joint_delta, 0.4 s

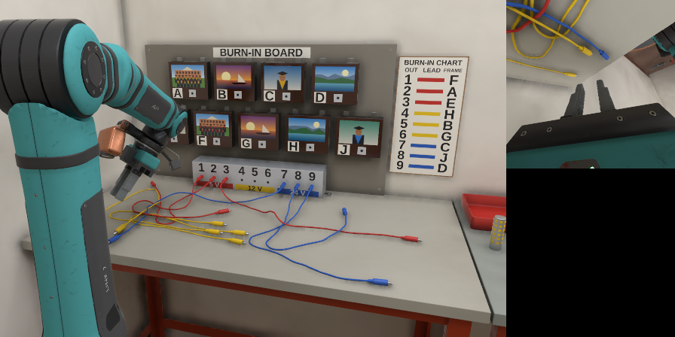R joints -21 -4 116 29 96 -134, 425 259 901, -57 30 -77, -48 -88 1, 24. Camera -325 -465 1277, 86 41 -30, 43 -90 -1

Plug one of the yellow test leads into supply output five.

R460536481420551358500
